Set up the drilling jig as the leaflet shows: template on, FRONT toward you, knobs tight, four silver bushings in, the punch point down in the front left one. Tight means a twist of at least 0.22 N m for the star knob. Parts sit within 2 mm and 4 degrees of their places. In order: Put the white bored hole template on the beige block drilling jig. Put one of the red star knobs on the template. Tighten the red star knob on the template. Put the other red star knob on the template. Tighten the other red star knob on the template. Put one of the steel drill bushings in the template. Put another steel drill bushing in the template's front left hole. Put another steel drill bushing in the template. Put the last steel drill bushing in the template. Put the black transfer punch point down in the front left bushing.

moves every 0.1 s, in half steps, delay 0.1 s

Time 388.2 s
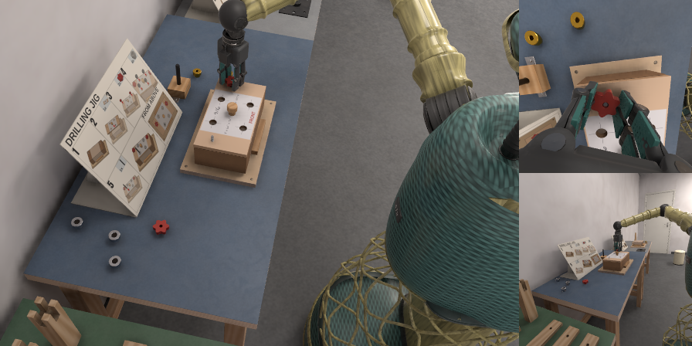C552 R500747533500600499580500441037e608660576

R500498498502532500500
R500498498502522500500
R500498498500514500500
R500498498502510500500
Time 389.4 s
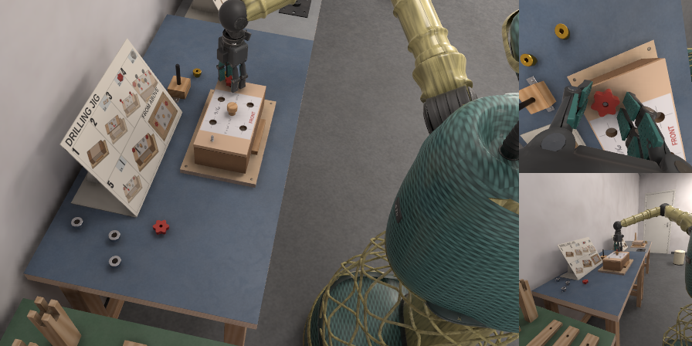C552 R500747533500600500564500424054e608659575

R500498498500426500500
R500500498498410498500e499512504
R500500498500408498500
R498498498500408500500e501514504
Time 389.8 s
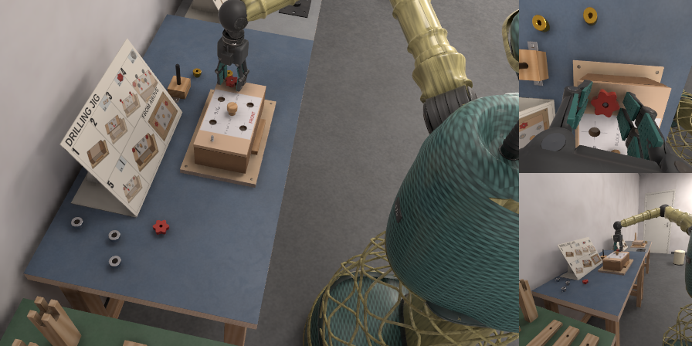C552 R500747533500600500595500467054e608661576

R498496498500414500500
R500500498500446500500
R500500498
hold
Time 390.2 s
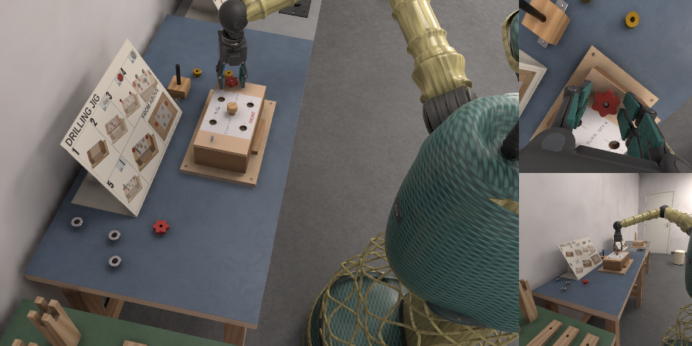C552 R499747533500600500599500517054e608663576

hold
hold
R500500498500500500460
R500498498500500500460
R500498498500500500460
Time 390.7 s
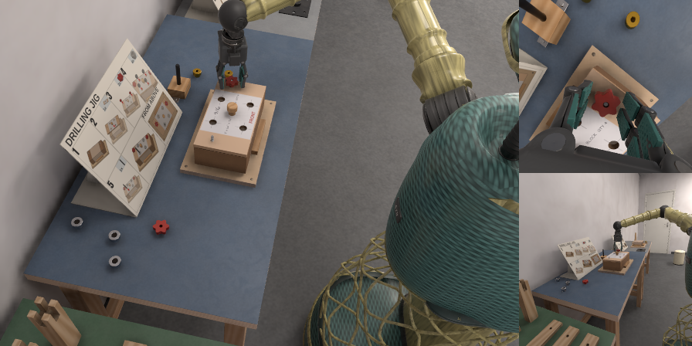C552 R499747533500600500599500517047e608663576

R500498500500500500490
R500498500500502500490
R500498500500510500490
R500498500500522500500
